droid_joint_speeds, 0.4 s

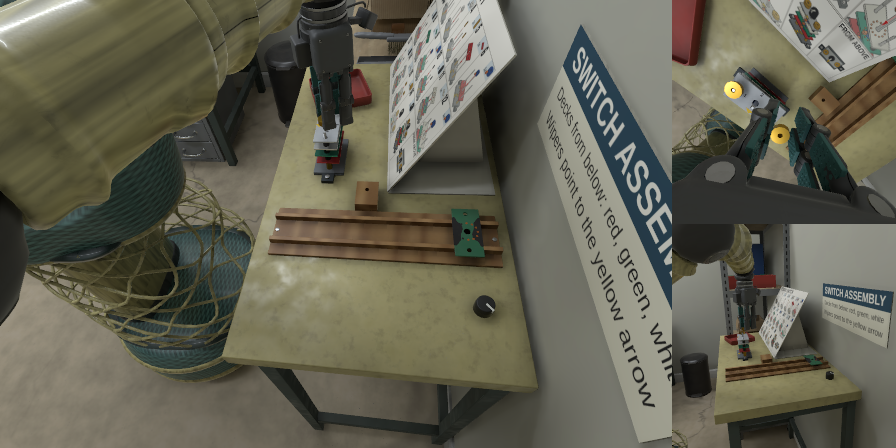R joints 123 36 75 120 -64 -83 -123, 570 -38 145, 0 -1 -100, 38 -92 1, 24. Torso joints 427. Camera 643 -550 521, -11 59 -80, 99 7 -8

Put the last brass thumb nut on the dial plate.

[-0.03, -0.05, -0.04, 0.04, -0.05, 0.08, 0.07, 0.86, 0.001]
